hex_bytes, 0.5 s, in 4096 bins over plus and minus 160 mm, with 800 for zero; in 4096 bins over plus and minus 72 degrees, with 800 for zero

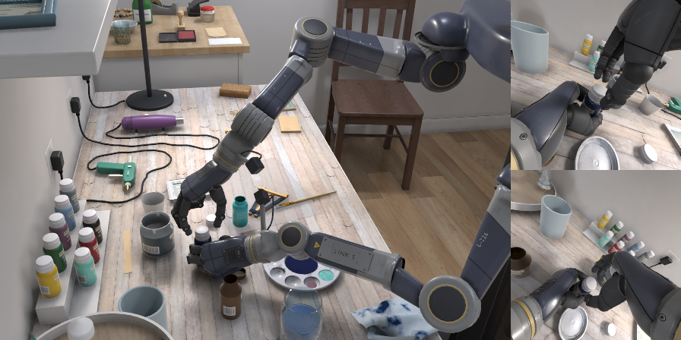R -100 660 847, 0 100 -7, -95 -2 -31, 47, tips 15 16 124, 24 78 125, 6 78 125, -10 40 66, -21 39 59. L -111 739 861, -53 53 66, 80 6 59, 0, tips 16 -38 121, 23 -52 122, 6 -53 122, -11 -45 58, -22 -42 51. Camera 768, 1 53 85, 100 -2 0

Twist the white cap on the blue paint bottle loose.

7C57C46CF767A1B879811800800800800800800800800800800800800800800800800800800800800800FFF80080080080C7F980B800800800800800800800800800
